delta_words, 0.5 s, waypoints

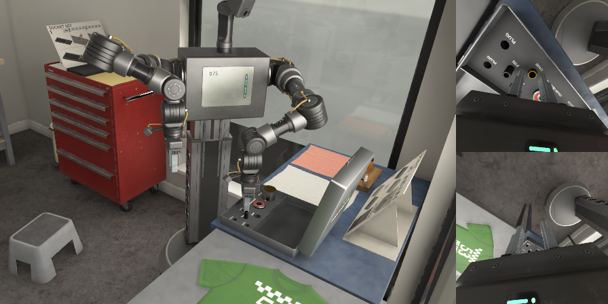R -150 683 1204, 0 100 0, -29 0 96, 34. L 128 871 1250, 0 100 0, -1 0 100, 29. Base. Camera 916, 3 45 89, 100 -7 0

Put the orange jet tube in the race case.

R right 0 L right 54 up 45 away 32 ccw 7 open 10 B500500500
